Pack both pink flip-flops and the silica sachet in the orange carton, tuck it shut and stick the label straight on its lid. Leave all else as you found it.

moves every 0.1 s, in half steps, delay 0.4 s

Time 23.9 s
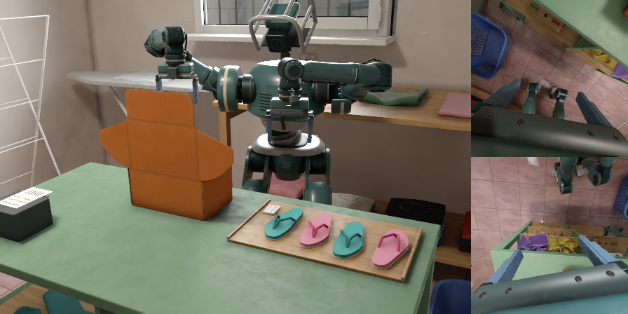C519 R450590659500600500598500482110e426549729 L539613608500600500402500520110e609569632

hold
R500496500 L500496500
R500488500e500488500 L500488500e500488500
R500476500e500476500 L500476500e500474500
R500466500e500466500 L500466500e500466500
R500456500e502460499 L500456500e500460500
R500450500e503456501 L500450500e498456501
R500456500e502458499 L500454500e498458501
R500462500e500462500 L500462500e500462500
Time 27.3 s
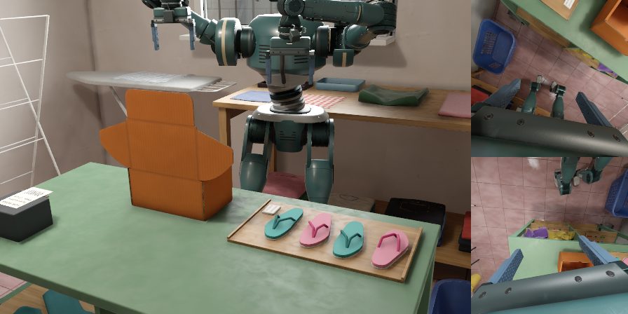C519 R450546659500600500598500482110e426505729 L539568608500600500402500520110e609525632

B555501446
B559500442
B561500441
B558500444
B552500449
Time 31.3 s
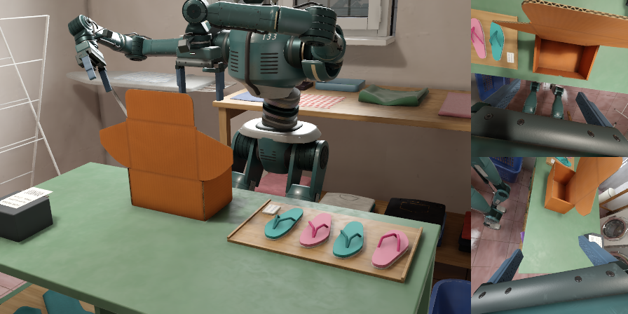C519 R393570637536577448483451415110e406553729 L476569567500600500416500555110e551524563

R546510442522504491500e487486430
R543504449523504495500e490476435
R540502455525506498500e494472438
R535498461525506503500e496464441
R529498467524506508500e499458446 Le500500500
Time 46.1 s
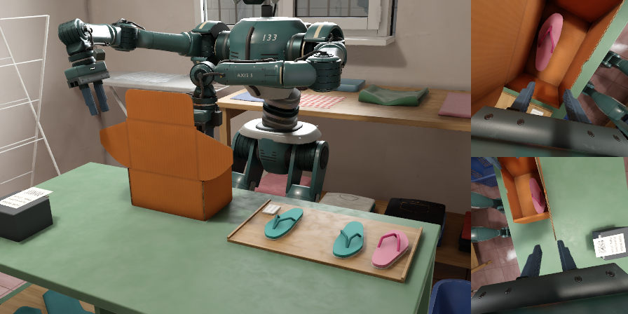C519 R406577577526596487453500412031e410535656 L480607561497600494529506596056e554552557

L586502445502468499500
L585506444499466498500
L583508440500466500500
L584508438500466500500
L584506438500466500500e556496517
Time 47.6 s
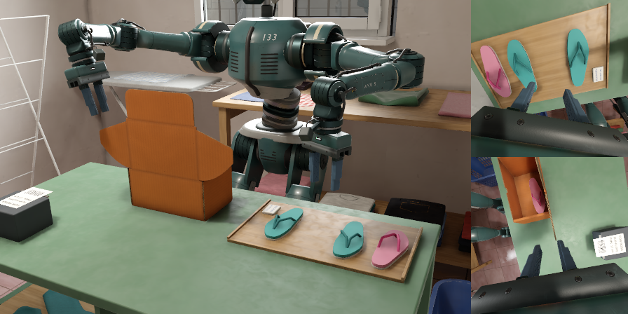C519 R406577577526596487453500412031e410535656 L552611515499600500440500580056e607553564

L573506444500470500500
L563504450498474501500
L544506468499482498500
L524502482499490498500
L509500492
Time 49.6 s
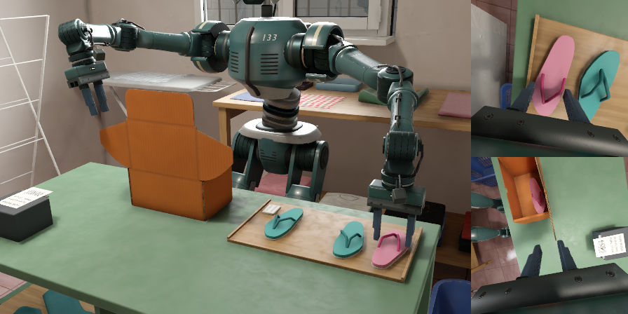C519 R406577577526596487453500412031e410535656 L583635491500600500413500549056e601562562

hold
hold
hold
hold
hold
hold
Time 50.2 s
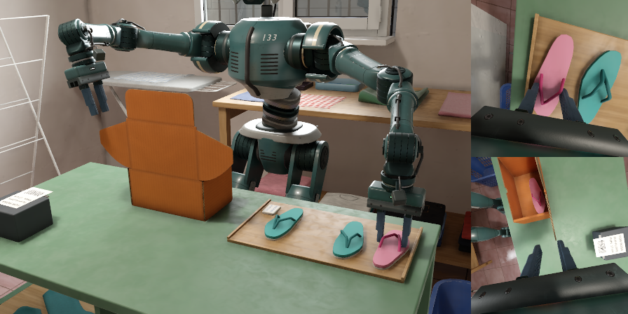C519 R406577577526596487453500412031e410535656 L583636492500600500413500549041e601562562

hold
L500474500500500500494
L498448504500502500500
L489434516500510500500
L478436533500518500500e540466515
L465444550500526500500
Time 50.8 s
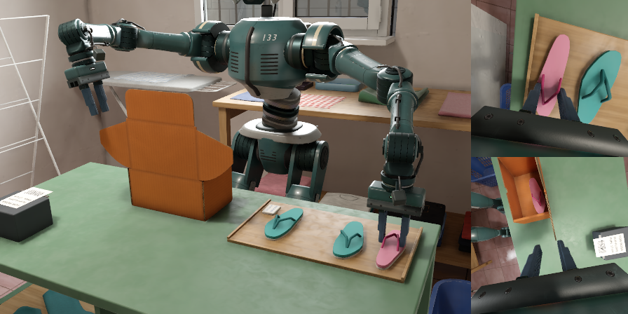C519 R406577577526596487453500412031e410535656 L583636492500600500413500549033e601562562

L455456564502534499500
L453460568502536499500
L453458568501536502500
L453458568501538502500
L451460569503538501500
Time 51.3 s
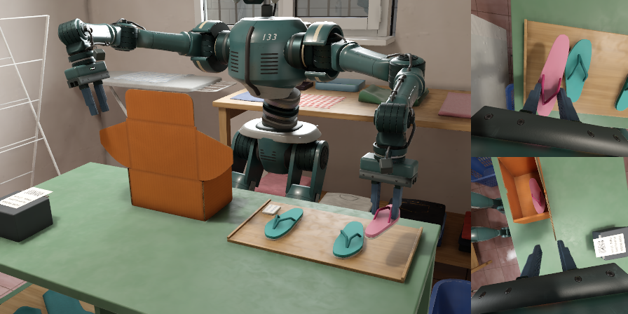C519 R406577577526596487453500412031e410535656 L578620498500600499420500560032e610555566

L446466565502536499500
L440472559502536499500
L429478557501534502500e484490486
L418482554501530502500
L411490549502528499500
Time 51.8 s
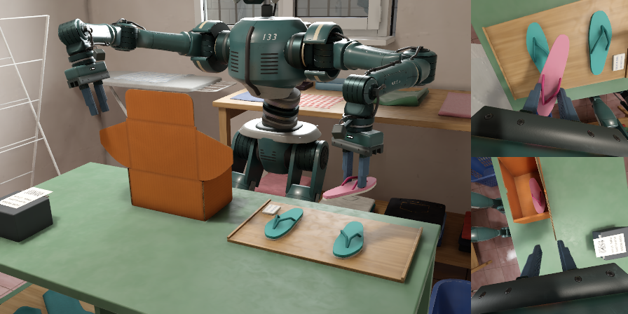C519 R406577577526596487453500412031e410535656 L565609517500600499445500584032e618552571

L406496545502526499500
R499500498 L405500544500526500500
L405500544498526501500
L404500542501526502500e427496470
L405500541501526502500
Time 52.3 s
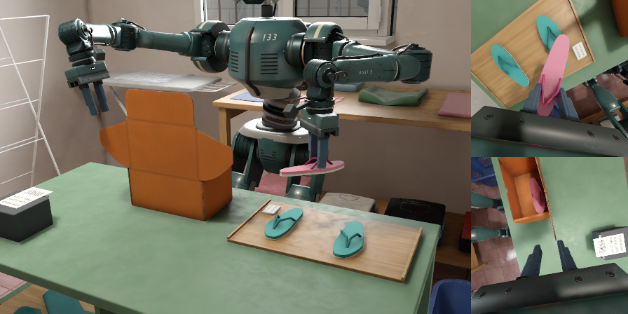C519 R406577577526596487453500412031e410535656 L545603532500600500473500596032e611550567

L405498541500526500500
L406500543500526500500
L406500543500526500500
L405500541498526501500
L405500541499524503500e407496499
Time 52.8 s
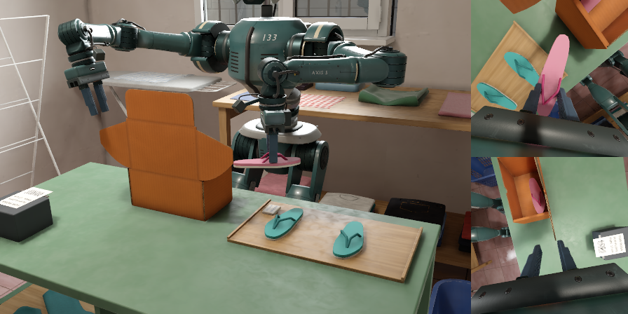C519 R406577577526596487453500412031e410535656 L518603544500600500498500600032e592551558

L405500544501526502500e404494506
L405500544500526500500e406494512
L407498540498526501500
L413498538499524503500
L426500533501520502500
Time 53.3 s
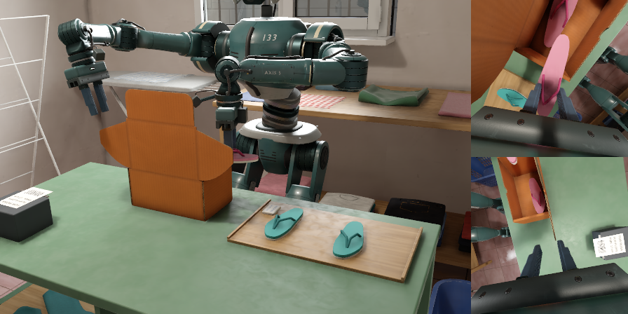C519 R406577577526596487453500412031e410535656 L492603556500600500522500597032e567551556

L448500523500514500500
L473500513498508501500
L490498504
hold
hold
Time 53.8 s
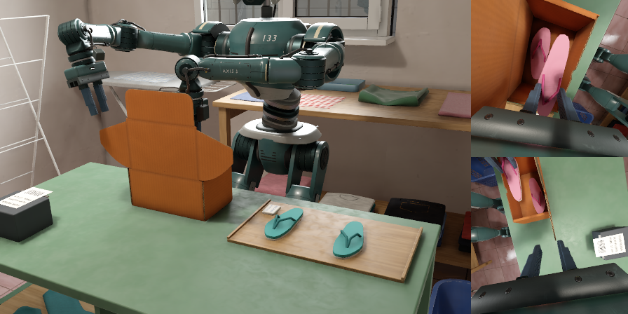C519 R406577577526596487453500412031e410535656 L468603566500600501544499590032e543551561

L500500500
L500504500
L501526502502500499500
L502550503503500498500
L505568504503500498500
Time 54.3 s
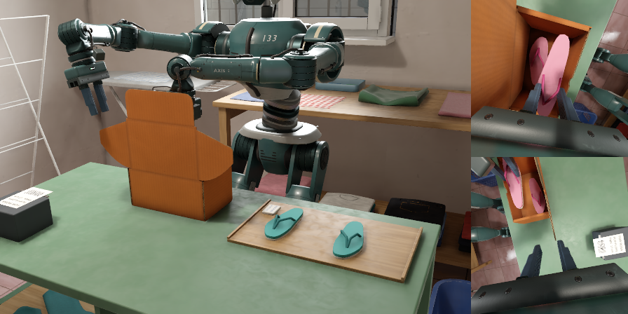C519 R406577577526596487453500412031e410535656 L464603568500600500547500588032e539551562

L505574504505502497500
L505570504508502497500e496530505
L504560507510500496500
L505556508510500494500
L503552508512500493500
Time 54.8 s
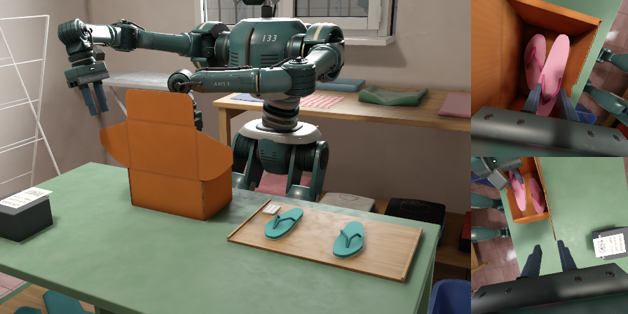C519 R406577577526596487453500412031e410535656 L465613569501600502547498588032e539556563

L503548505511500495500
L503540505508500497514
L502524503505500497500
L501508502
hold
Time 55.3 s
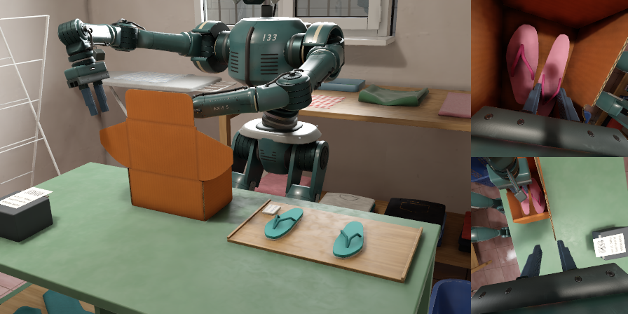C519 R406577577526596487453500412031e410535656 L466631571507599512548486587032e537565565

hold
hold
hold
L498476497
L495450492
L495428489
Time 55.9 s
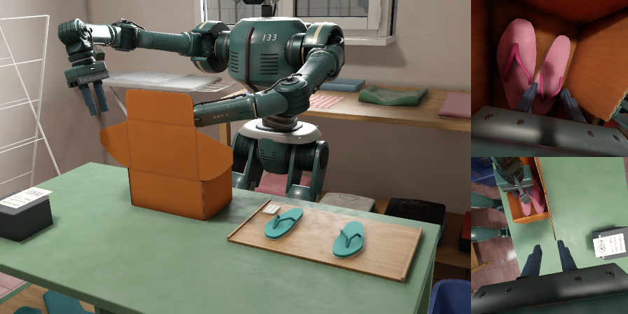C519 R406577577526596487453500412031e410535656 L466635571508598516547482586046e536568567

L497412488498500501524e502450489
L509408487490500506500
L525414484482500509500
L555444475484500508500
L577474465492500505500
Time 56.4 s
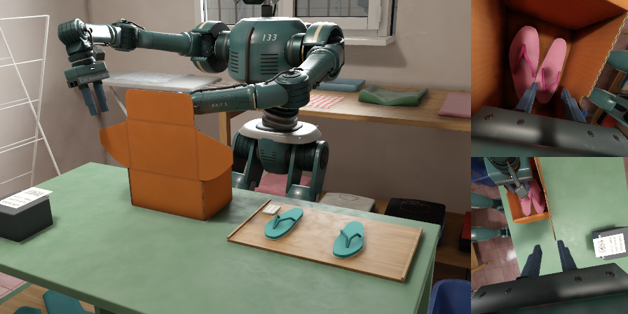C519 R406577577526596487453500412031e410535656 L466623569508598515547483586046e536564566

L588490459497500502500
L588496459497500502500e593494482
L589500461497500502500e594494488
L590502462496500500500e591498494
L590510462e593502501
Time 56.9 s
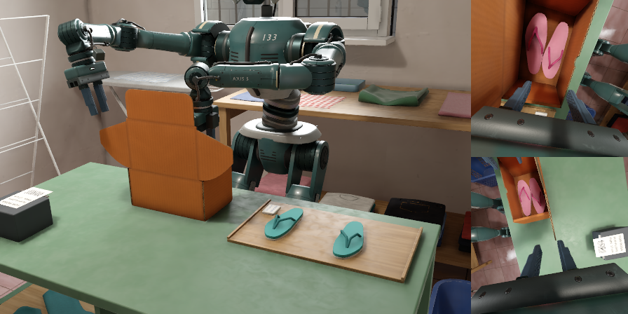C519 R406577577526596487453500412031e410535656 L477608563502600504548496588070e551554558

L588518463e584504506
L586526464500500500500e580508511
L578530467e575506514
L562526475e555504512
L541516483e537502510
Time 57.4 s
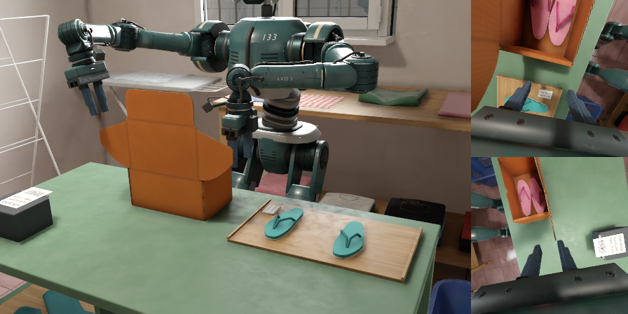C519 R406577577526596487453500412031e410535656 L504609552500600500548500588070e576553556

L521508492e518502505
Le504506502
hold
hold
L501524497
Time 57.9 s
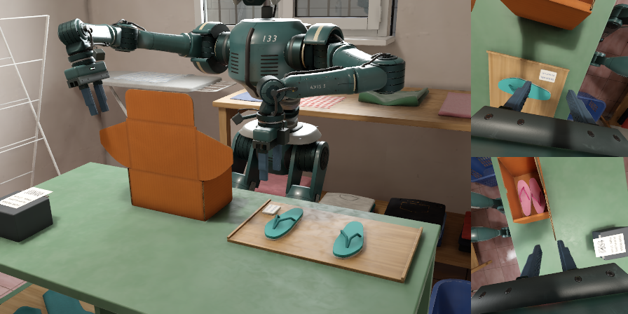C519 R406577577526596487453500412031e410535656 L521615545500600500548500588070e594554559

L501550497
L500566496
L498568494
L501562497
L502550499e493514500
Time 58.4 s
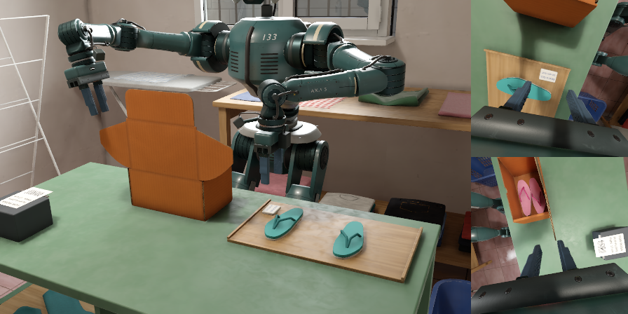C519 R406577577526596487453500412031e410535656 L521618544500600500548500588070e594556559

L499542498e493512500
L499536498e496510500
L500522500
hold
hold
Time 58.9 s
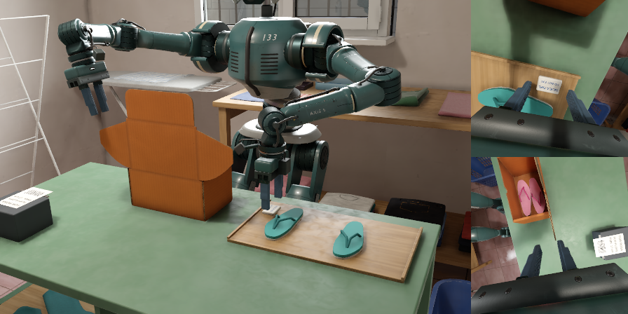C519 R406577577526596487453500412031e410535656 L521635543500600500548500588070e592562559

L500498500500500500475
hold
hold
hold
hold
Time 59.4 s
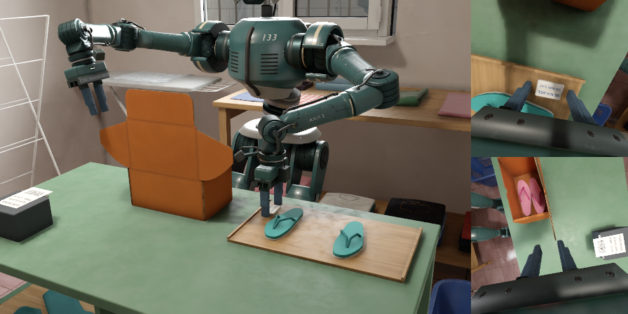C519 R406577577526596487453500412031e410535656 L521639543500600500548500588070e591564559

hold
hold
L500500500500500500497
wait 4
L500474500
L497444502
L486424511
L473418522
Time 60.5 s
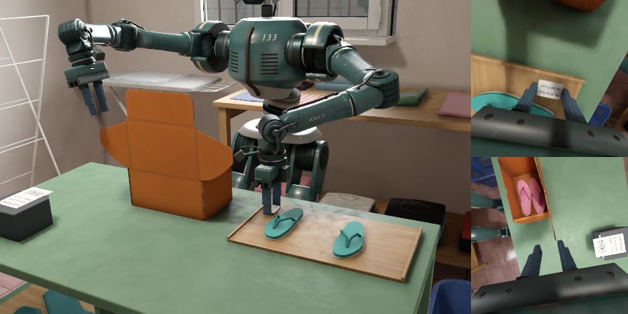C519 R406577577526596487453500412031e410535656 L521638543500600500548500588048e592564559

L456416532
L446420539
L433428540e439468486
L424438536
L410460531
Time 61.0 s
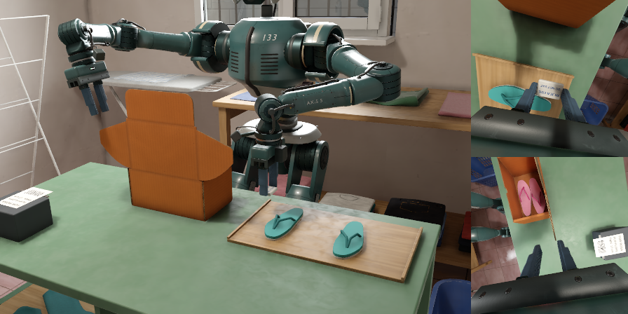C519 R406577577526596487453500412031e410535656 L518623546500600500548500588048e591558559

L402484524
L395500517
L399510512
L421512510
L447510505
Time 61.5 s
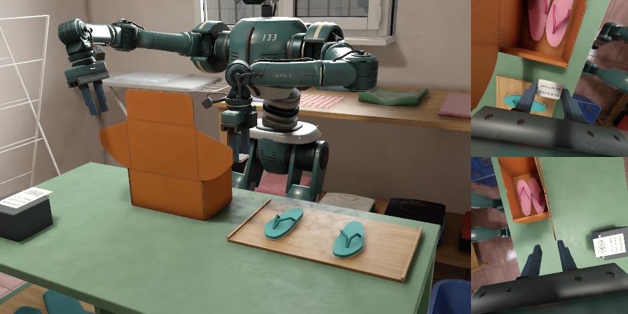C519 R406577577526596487453500412031e410535656 L501606555500600500548500588048e573552555

L475506502
L493502500
hold
hold
L501526497
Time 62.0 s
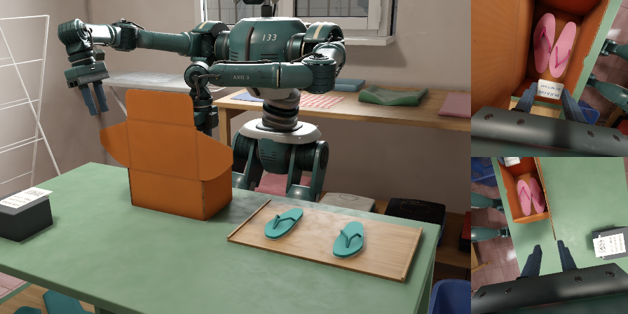C519 R406577577526596487453500412031e410535656 L476607559500600501548499588048e550553559

L500554496e501520502
L500576496e495528503
L498586494
L498582497
L498572497
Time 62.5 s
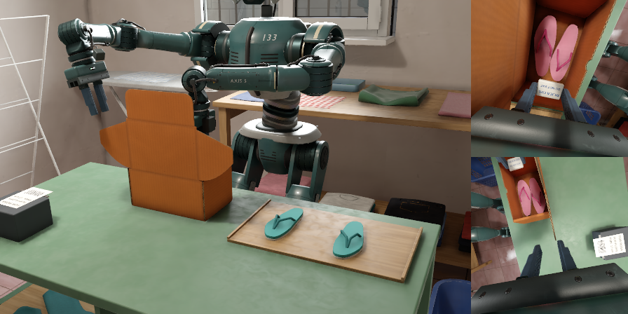C519 R406577577526596487453500412031e410535656 L474611559500600500548500588048e549554559

L501558497
L502546499498500501514
L500524500
L500508500500500500500
L498500501
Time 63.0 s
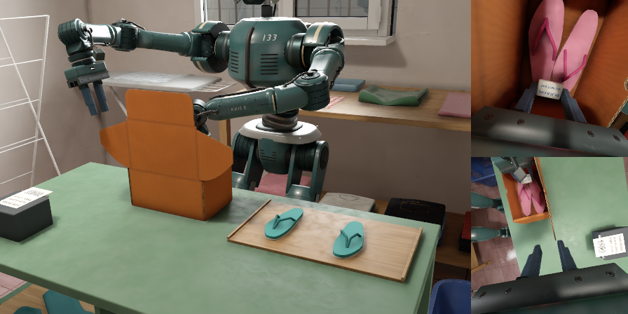C519 R406577577526596487453500412031e410535656 L474632558500600501548499588048e548564561

hold
hold
hold
hold
L500474500
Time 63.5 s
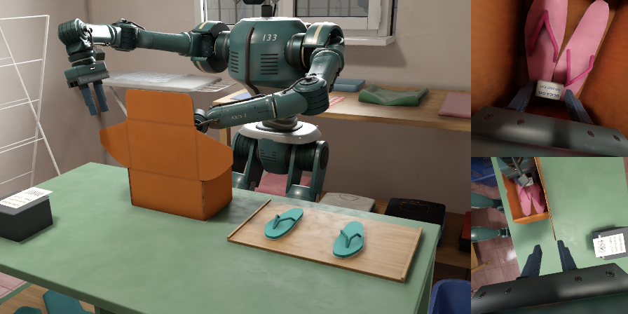C519 R406577577526596487453500412031e410535656 L473637558500600500548500588062e547567561

L502446499500500500470
L503420501e510456489
L508408505e511448488
L520406509
L532414513501500502500
L537430503507500512500
L537444488515500524500
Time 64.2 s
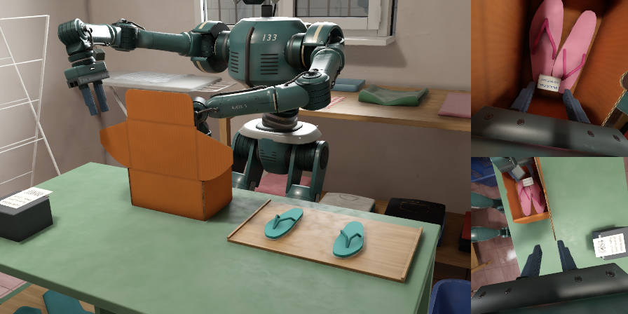C519 R406577577526596487453500412031e410535656 L474626558500600500548500588051e549562560

L539454475518500529500
L541454472518500531500
L541454472518500531500
L540454470518500531500
L536456468518500531500
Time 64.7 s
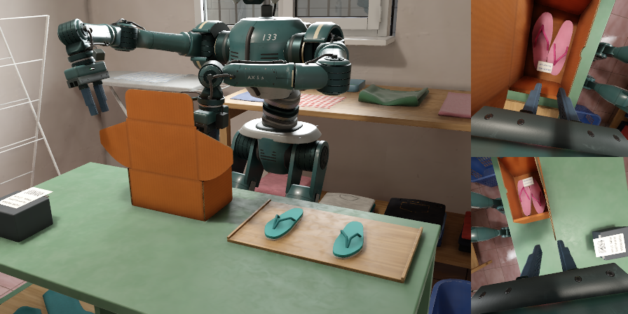C519 R406577577526596487453500412031e410535656 L482605558490599505548500588032e562554556

L532458465518500531500
L519462459515500528500e539502509
R502502499 L504464450513500525500
R510508486 L483472440510500520500
R518516472 L468482430509500514500
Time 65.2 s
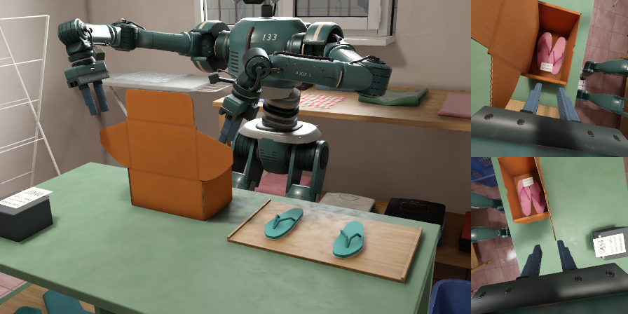C519 R406577577526596487453500412031e410535656 L493592550461590521548500588032e586556557

R522520467 L466490439505500508500
R520518471 L474492455503500508500
R512508485 L486494478
R504502495
hold
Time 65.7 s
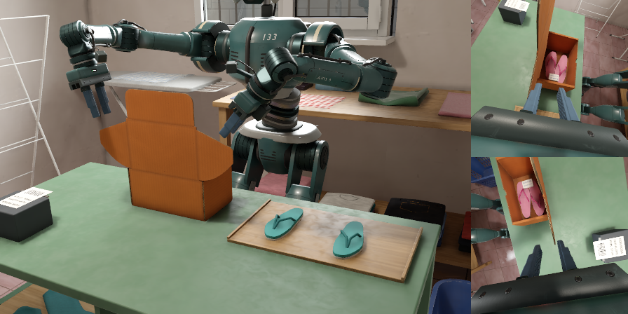C519 R408579574526596487453500412031e412536653 L492583535443577531548500588032e585557557

hold
R498512501 L500516500
R498526504 L500532500
R498536504 L499540498
R497538502 L499540498
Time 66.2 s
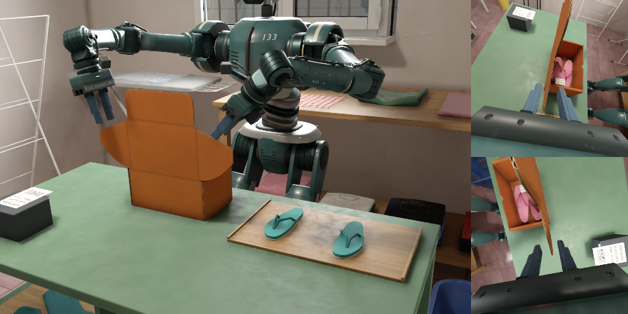C519 R411581570526596487453500412031e414537650 L488582529441574532548501588032e579557556

R498534504 L498536501e503508501
R499526503 L498530501
R501516502 L500516500
hold
hold
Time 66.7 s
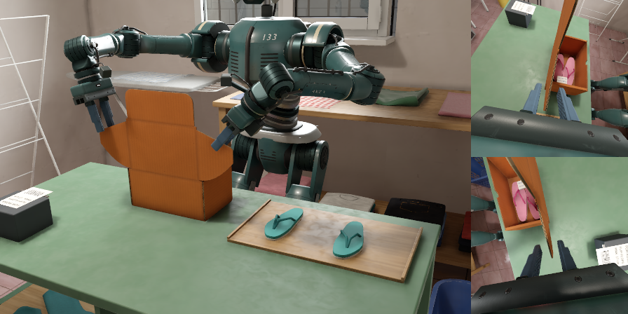C519 R411588570526596487453501412031e413540651 L488590529441574532548500588032e580561557

R500498500500500500468 L500498500500500500468
hold
R499500498 L500500500
hold
hold
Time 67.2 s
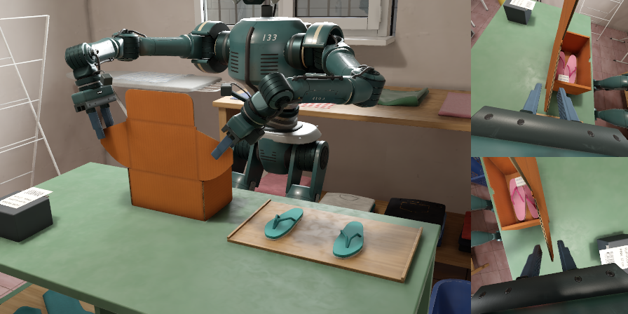C519 R411592571525596487453500412031e412542651 L488594529441574532548501588032e580562557

hold
hold
hold
hold
hold
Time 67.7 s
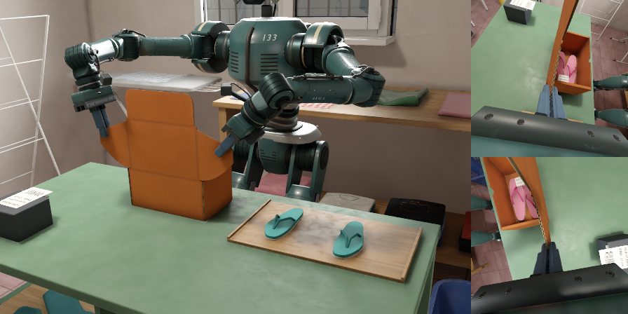C519 R410592571525596487453500412002e412542651 L488594529441574532548501588003e580562557

R503500505500506500500 L501500502500494500500
R505500508499512498500 L503500505500488500500
R509500514499520498500 L505500511500478500500
R512500516499528498500 L507500515500472500500
R516500518499534498500 L507502519500468500500
R517500520499536498500 L506500520500464500500
R520500520497536499500e482486540 L504500521500464500500
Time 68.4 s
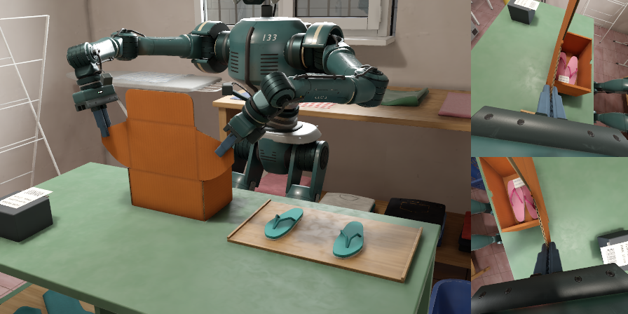C519 R411592572524596485447500415002e411542653 L488594530439574528542501591002e582562557

R521500518497536499500e486484535 L502502522498464501500
R522500517497538499500e490484532 L502504522498462501500
R524500516494538499500 L501504523498462501500
R526502514494538499500 L501504523498462501500
R526502512494536499500 L499504524498464501500
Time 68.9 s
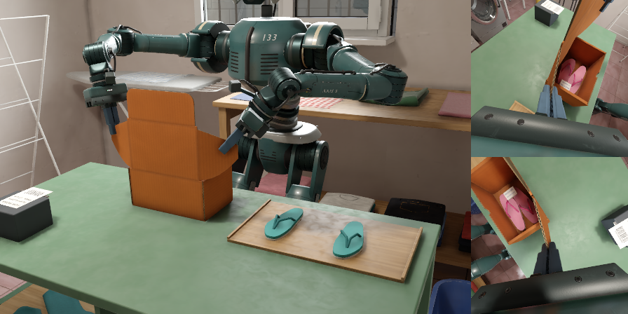C519 R415592577517596476422498437002e405539664 L490594535433574506510502599002e595561560

R528502511494536499500 L496504524499464503500
R527502509494536499500 L493506523499464503500
R528502506493536497500 L492506521499464503500
R528502506493536497500 L491506523499464503500
R528502503493536497500 L490508521499464503500
